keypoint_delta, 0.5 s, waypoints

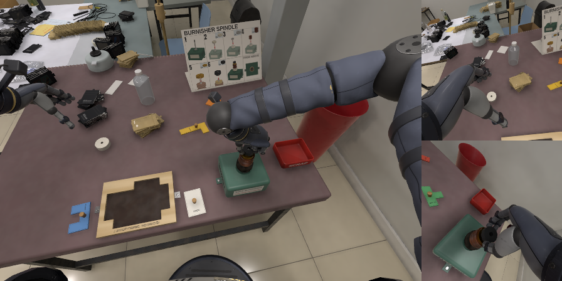R 120 514 349, 0 100 0, 94 0 34, 29, tips 15 24 124, 24 68 125, 6 68 125, -10 40 64, -21 39 58. L -407 404 407, 39 91 17, 41 0 -91, 96, tips 15 12 123, 21 -106 124, 4 -106 125, -13 -107 122, -28 -104 102. Base. Head 2 53. Camera 712, 0 80 60, 100 0 0

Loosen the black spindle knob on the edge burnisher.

R500500502529500487471500513t504532488i498481494m499483493r500500495l500501496 L499501500 B500500500 E500499
